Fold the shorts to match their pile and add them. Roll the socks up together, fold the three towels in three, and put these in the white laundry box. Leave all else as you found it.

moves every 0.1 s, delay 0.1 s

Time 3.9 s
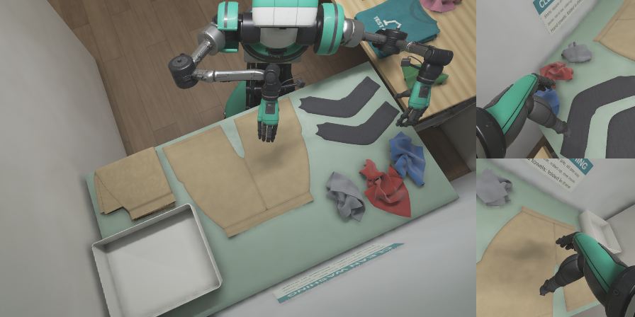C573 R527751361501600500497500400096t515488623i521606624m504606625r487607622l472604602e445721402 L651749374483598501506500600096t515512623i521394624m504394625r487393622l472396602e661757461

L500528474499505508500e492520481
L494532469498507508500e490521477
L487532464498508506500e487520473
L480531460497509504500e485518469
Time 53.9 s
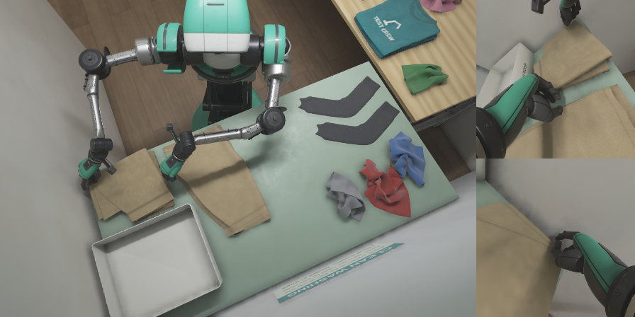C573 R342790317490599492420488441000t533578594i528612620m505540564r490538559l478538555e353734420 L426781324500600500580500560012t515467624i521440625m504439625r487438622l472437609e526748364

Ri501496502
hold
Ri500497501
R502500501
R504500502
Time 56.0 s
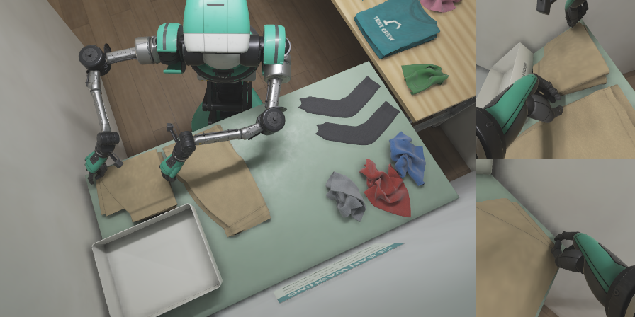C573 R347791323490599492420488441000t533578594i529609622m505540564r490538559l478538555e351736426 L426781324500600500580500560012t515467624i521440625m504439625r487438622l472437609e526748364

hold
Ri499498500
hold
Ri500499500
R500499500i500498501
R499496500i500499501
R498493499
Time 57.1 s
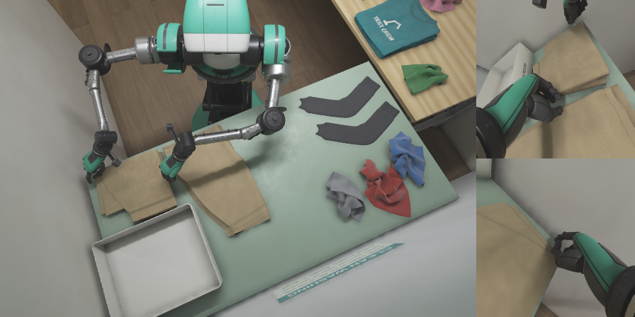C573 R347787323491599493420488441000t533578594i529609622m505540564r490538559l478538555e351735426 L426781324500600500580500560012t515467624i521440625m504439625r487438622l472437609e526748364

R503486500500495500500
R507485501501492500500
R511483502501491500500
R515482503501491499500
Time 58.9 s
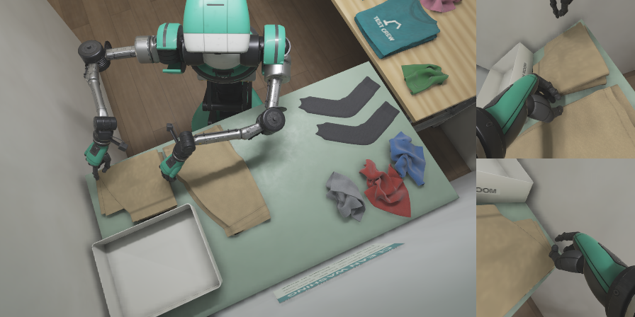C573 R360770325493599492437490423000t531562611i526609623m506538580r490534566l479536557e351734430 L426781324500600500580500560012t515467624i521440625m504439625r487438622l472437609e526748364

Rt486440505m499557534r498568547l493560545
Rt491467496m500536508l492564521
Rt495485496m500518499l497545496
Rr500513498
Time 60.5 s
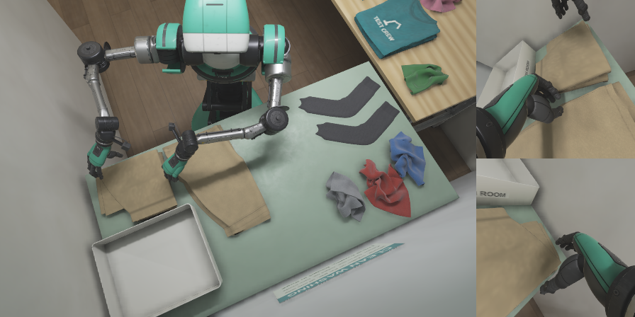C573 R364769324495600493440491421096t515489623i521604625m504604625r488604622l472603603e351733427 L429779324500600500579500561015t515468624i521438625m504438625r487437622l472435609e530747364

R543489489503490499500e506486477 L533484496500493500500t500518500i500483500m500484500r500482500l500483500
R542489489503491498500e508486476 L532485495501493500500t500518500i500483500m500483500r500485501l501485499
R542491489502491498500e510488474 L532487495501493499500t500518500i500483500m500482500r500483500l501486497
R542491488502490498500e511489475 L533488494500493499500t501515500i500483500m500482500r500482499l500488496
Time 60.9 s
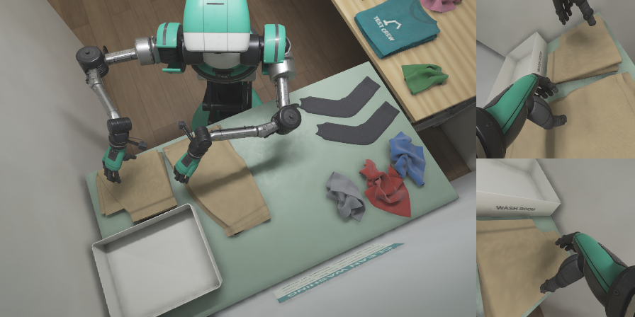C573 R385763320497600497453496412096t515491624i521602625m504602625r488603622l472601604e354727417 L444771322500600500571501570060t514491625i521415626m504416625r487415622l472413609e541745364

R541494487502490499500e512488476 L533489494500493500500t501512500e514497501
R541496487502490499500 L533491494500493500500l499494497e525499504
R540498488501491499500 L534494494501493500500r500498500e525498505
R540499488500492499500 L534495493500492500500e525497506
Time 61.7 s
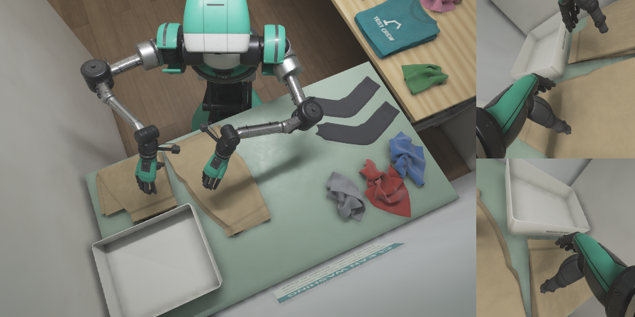C573 R419761309500600501477500403096t515491624i521602625m504602625r488603622l472601604e366720397 L472765317500600500555500584095t515508624i521398625m504398625r487397622l472402605e561743368

R538499487499492499500e520493480 L535496491500492500500
R539500487499492500500 L535496491501492499500
R538500486499492500500 L535496490501492499500
R538500486500491500500 L535496490500492500500
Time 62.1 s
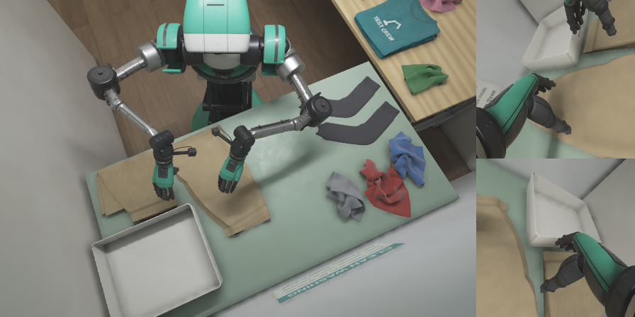C573 R435761304500600500488500401096t515491624i521602625m504602625r488603622l472601604e375718388 L486764313500600500545500589095t515508624i521398625m504398625r487397622l472402605e570743372

R537500486500492500500 L535497490500492500500
R537501486499492500500 L535498490500492500500
R536501485499492499500 L536498489500492500500e516496511
R536501485499492499500 L536498488500492499500
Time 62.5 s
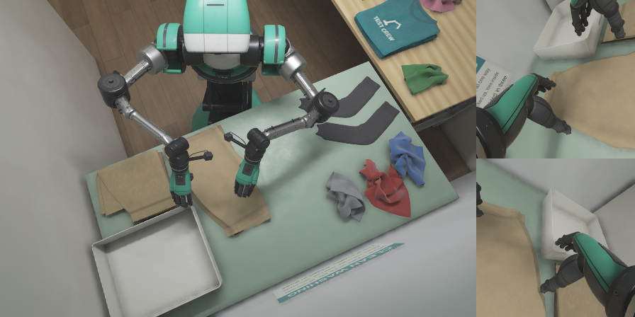C573 R451761298500600501500501400096t515491624i521602625m504602625r488603622l472601604e386717380 L501762309500600500534500594095t515508624i521398625m504398625r487397622l472402605e577743377

R536501485500492500500 L536498488500491499500
R533501486499492500500 L534499488500492500500
R522500491499495500500 L522500493500495500500
L509500498
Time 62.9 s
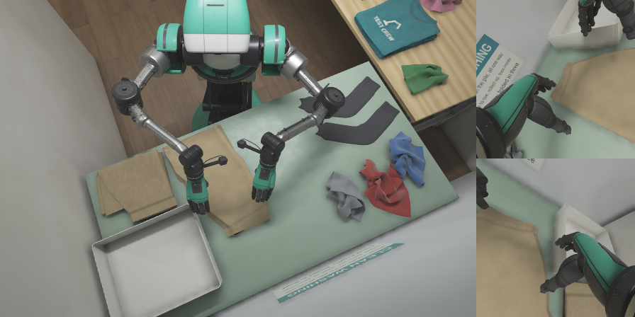C573 R466762292500600501512501401096t515491624i521602625m504602625r488603622l472601604e398719373 L516762304500600500523500597095t515508624i521398625m504398625r487397622l472402605e582742381

hold
hold
L499499500
hold
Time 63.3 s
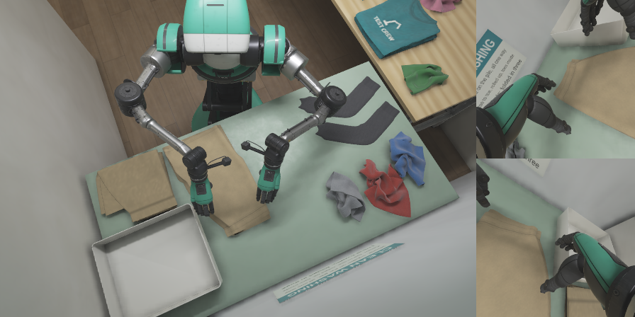C573 R468762292500600500513500401096t515491624i521602625m504602625r488603622l472601604e400719373 L518762304500600500521500598095t515508624i521398625m504398625r487397622l472402605e583742382

R500500500 B499498501
B496491504
B491481509
B486471514
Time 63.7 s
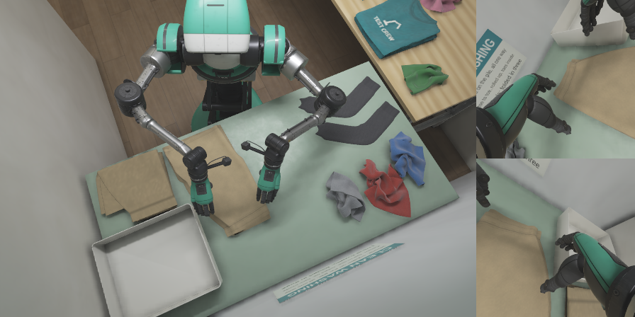C573 R468762292500600500514500401096t515491624i521602625m504602625r488603622l472601604e399719373 L518762304500600500521500598095t515508624i521398625m504398625r487397622l472402605e582742383

B483463518
B480456521
B478450524
B476447526
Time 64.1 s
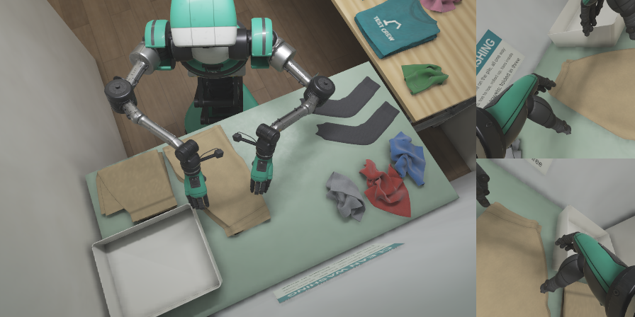C573 R461762299500600500518500402096t515491624i521602625m504602625r488603622l472601604e389719376 L511762313500600500516500599095t515508624i521398625m504398625r487397622l472402605e571742395

B476446526
B476448525
B478451524
B480456521
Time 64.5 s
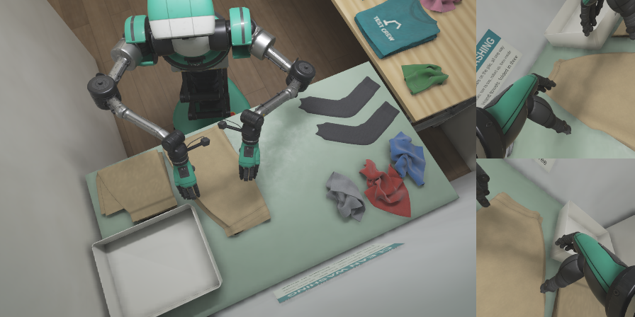C573 R451762308500600500526500403096t515491624i521602625m504602625r488603622l472601604e374719380 L499762326500600500509500600095t515508624i521398625m504398625r487397622l472402605e554742412

B483464517
B487473513
B492483509
hold
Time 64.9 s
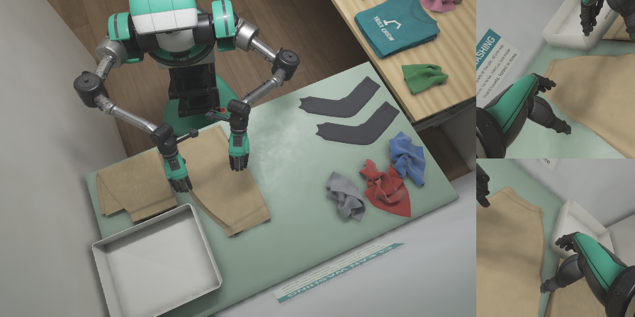C573 R444762314500600500530500405096t515491624i521602625m504602625r488603622l472601604e363719382 L491761335501600500504500600095t515508624i521398625m504398625r487397622l472402605e542742423

hold
hold
hold
hold
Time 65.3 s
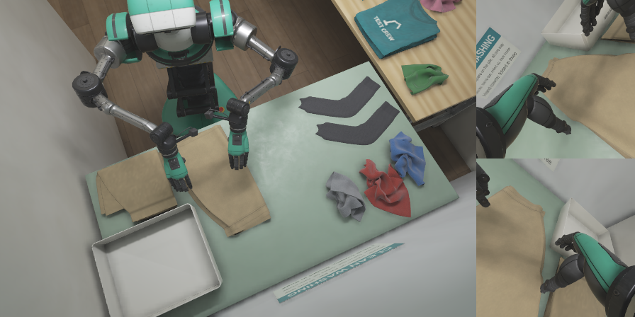C573 R444762315500600500531500405096t515491624i521602625m504602625r488603622l472601604e362719382 L491762336500600500503500600095t515508624i521398625m504398625r487397622l472402605e540742425

R501512500500498500500 L499512499500499500500
R505526498500496500500 L500526496
R507534497500494500500 L501533494500498500500
R506531497499494500500 L501530494499498500500
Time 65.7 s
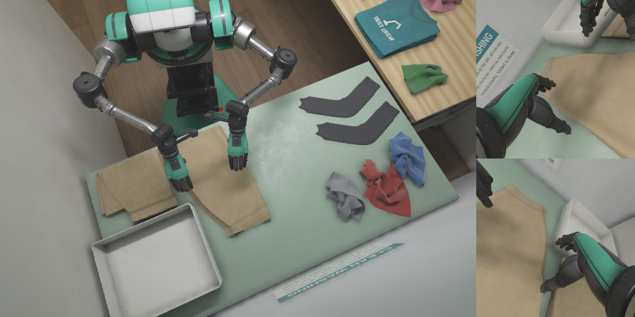C573 R444767315500600500534500406096t515491624i521602625m504602625r488603622l472601604e362721382 L490767335500600500502500600095t515508624i521398625m504398625r487397622l472402605e540744425

R504528499499495499500 L500527496499498500500
R504525499499495499500 L499525497499498500500
R504523499500495499500 L500523497
R503520499500494500500 L500520497499498500500
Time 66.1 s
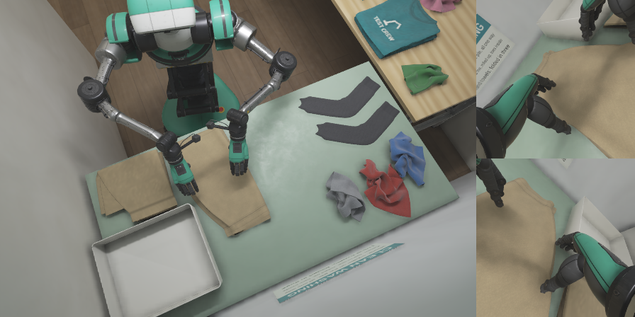C573 R447779314500600499541499409096t515491624i521602625m504602625r488603622l472601604e362727381 L491779333500600500499500600095t515508624i521398625m504398625r487397622l472402605e540749426

R502517499499494500500 L500517498
R501513500499495500500 L499514499499498500500
R500510500 L500511500
R500508500 L500508500
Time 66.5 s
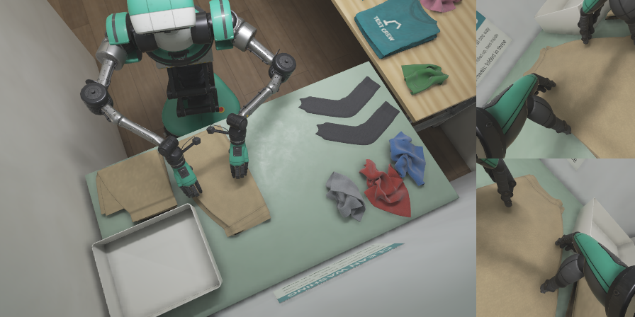C573 R448786313500600499548499412096t515491624i521602625m504602625r488603622l472601604e362731380 L491786332500600499497501600095t515508624i521398625m504398625r487397622l472402605e540752426

R500508500 L500507501e501499501
R500508501 L500507500
R500506500 L500506500
R500505500 L500506500
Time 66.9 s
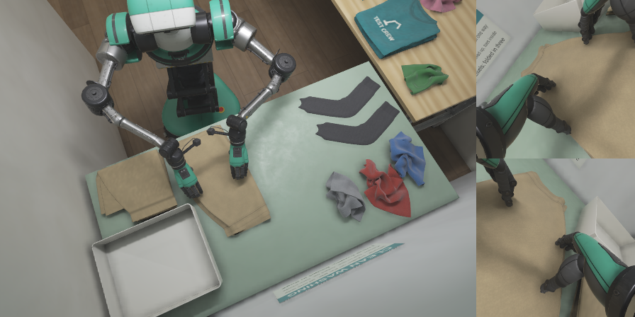C573 R448790313500600498549498413096t515491624i521602625m504602625r488603622l472601604e362733380 L491790332500600498496502600095t515508624i521398625m504398625r487397622l472402605e540752426

R500504500 L500505501t499500500
R500504501 L501504501
R500503501 L501503500t498500500
R500503500m499501501
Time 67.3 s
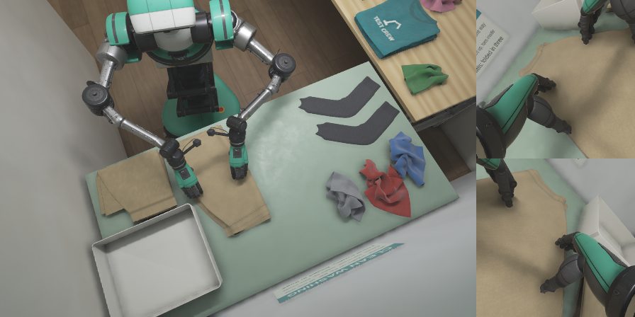C573 R448791313501600498549498413095t515491624i521602625m504602625r488603622l472601604e362733380 L491792332500600498496502600096t516509624i521398625m504398625r487397622l472402605e540753427

L500501500
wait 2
Lm501500500
Rt501502501i500498501m500499500r500498500l500499501 Lt499498500m500502500r500502500l500498499
Rm500498500 L500501500t500495501r500505500l499500500
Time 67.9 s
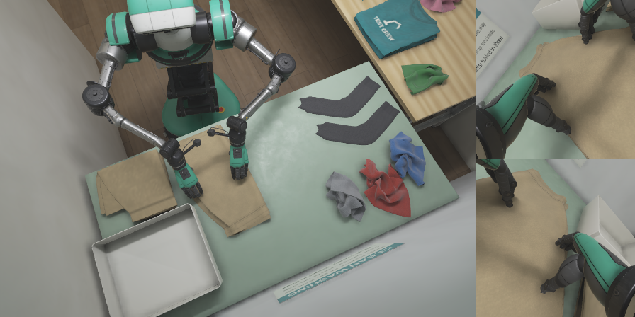C573 R448792313501600498549498413096t515491624i521602625m504602626r488603622l472601604e363733380 L491792332500600498496502600096t515509624i521398625m504397625r487397622l472402605e540753427

Rt501504501i500496501l500498501 Lt500483503i500507502m500505501r500505500l500501500
Rt500507502r500495500l500497502 Lt500469503i500514503m500509501r500504500
Rt501521503i499490502m500495500 Lt501462500i499518503m500511500
Rt501534501i499484502m500491500r500496500 Lt501469498i499515502m500509500l499498499
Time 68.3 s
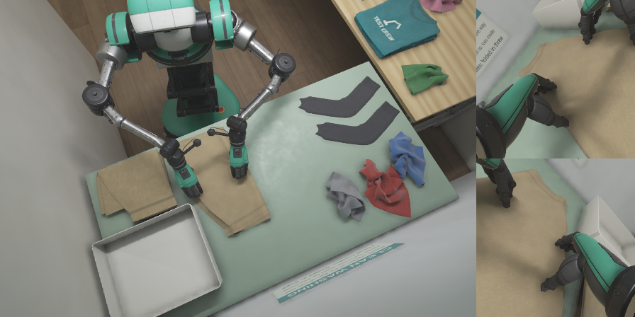C573 R448792313501600498549498413091t515494625i521599626m504601625r488600622l472599605e363733380 L491792332500600498496502600078t515496627i521404627m504402626r487402621l473405607e540753427

Rt501536500i499482502m500490501l500499500 Lt501480496i500511500m500507500r500503500l499499500
Rt502529497i500486500m500492500r500498500l500499500 L500503499t502480490i500523494m500521498r500508500l499503501
Rt501517496i500491499m500494500r500496500l500498501 Lt501494495i500516495m500517498r500513500l500508502
Rt502517492i500482495m500480498r500491500l499496502 Lt500502499m500513499r500515500l500513501
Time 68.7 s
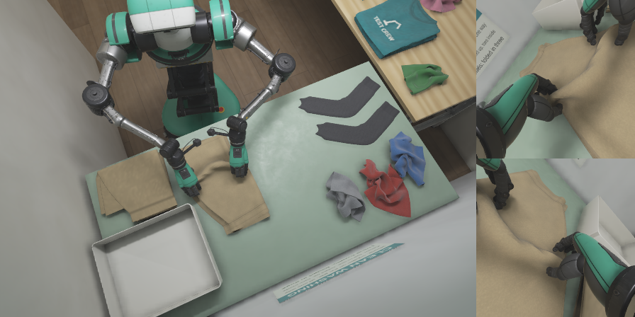C573 R448791313501600498549498413041t516529626i520581628m504590626r488595622l473592608e363733380 L491792332500600498496502600020t517459621i521427626m504422625r487409621l472408608e540753427

R499504500500500500500t500507496i500485496m500481499r500487500l499491501 Lt499506502i500505499m500509500r500516500l500516500
Rt500500499m500483499r500484500l500486501 Lt499506502i500503500m500507500r500517500l500516500
Rt499495502i500497500m500493500r500486500l499489500 Lt499505502i500501501m500505500r500511500l500512500
Rt499489502i500505501m499502500r500497500l500498500 Lt499511503i500493502m500496501r500501501l500501501
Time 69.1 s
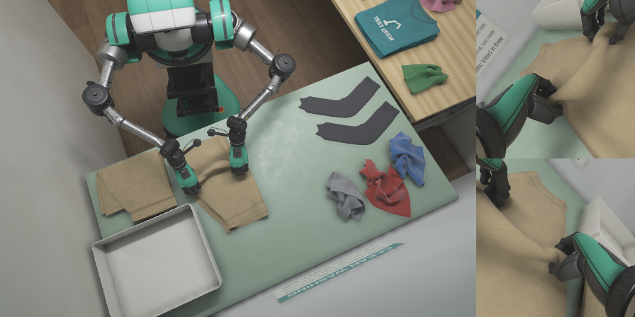C573 R448792313501600498549498413018t517536622i521567624m505572625r488579622l473580610e362734380 L491792332500600498497502600019t516466622i520433624m504431625r487430622l472428609e540753427

Rt498476503i500517502m499514501r500511500l500510500 Lt499523503i501482502m500484502r500485501l500486501
Rt499468502i500525501m500518501r500516500l501514499 Lt499529501i501476500m500482501r500476500l500476498
Rt499471501i501523500m500518500r500515500 Lt499526499i500478499m500481499l500482497
Rt500477498i501517498m500514499l500507498 Lt500519498i500484498m500484498r500489499l501491498
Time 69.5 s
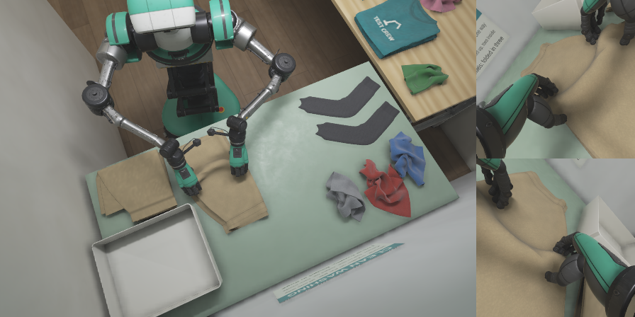C573 R448791313501600498549498413061t515511625i520586626m504587626r488589622l472590609e362733380 L491792332500600498496502600062t515491625i521413626m504416626r487413623l472412609e540753427

Rt500485498i501510498m500510499 Lt500512499i500491499m500487499
Rt501490498 Lt500507499i500495499m500491499l500498500
Rt500501500i500497500m500499500r500498500l500499500 Lt500498500i500503500m500500501r500501500l499500500
Rt500510502i499493502r500495500l500496502 Lt500485502i500509502m500505501r500504500l500503501
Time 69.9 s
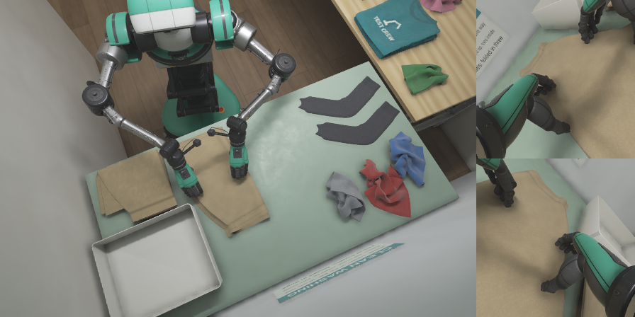C573 R448792313501600498549498413090t515493623i522599624m504597625r488594622l472595607e362734380 L491792332500600498496502600089t515506624i521401624m504402624r487406622l473406607e540753427

Rt501525502i499485502m500493501 Lt501471501i500516502m500510501
Rt502538498i499480501m500489500 L500501500t502460497i500521501m500513500r500504500
Rt502537496i500481500m500489500r500498500 Lt502470495i500516499m500511499r500504500l499500500
Rt502526494i500485498m500488499r500494500l500495501 Li500515498m500513499r500508500l499505500
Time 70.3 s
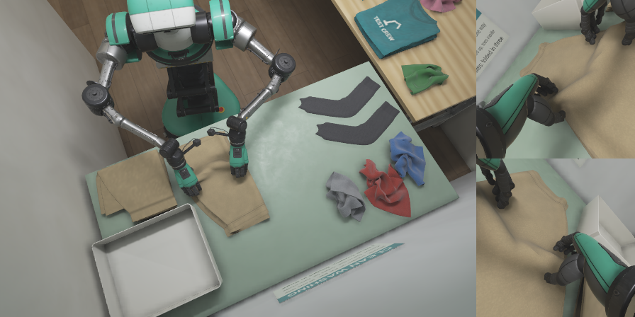C573 R448791313501600498549498413049t515521625i520581626m504588625r488590622l472591609e362733380 L491792332500600498496502600040t516472624i521419626m504414625r487411622l473412609e540753427

Rt501513495i500487497m500487499r500492500 Lt500496498i500512497m500512499r500510500l499507500
R499502500500500500500t500498500i500496499m500494500r500496500l500498500 Lt499507501i500504499m500505500r500505500l500503500
R499502500t499479504i500510501m500505501r500503500l500502500 Lt498521504i500490501m500493501r500496500l500495498
Rt498469504i500519501m500512501r500507500l501504499 Lt499529503i500482501m500486501r500491500l500492499
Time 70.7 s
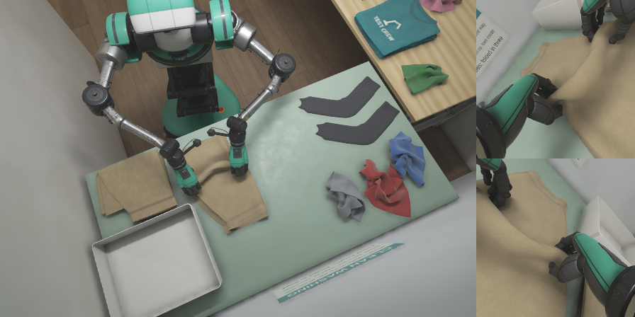C573 R448792313501600498549498413024t517535621i521571624m504578624r488583622l472587609e362734380 L491792332500600498496502600026t516468622i521429624m504424624r487419622l473418610e540753427

Rt498471502i500518500m500512500l501502500 Lt499524502i500483501m500487501r500492500
Rt499477500i501514500m500508500l500502499 Lt500516500i500487500m500491500
Rt500484499i501508500m499505500 Lt500509499i500491499m500494500l500497499
Rt500489499 Lt500506499
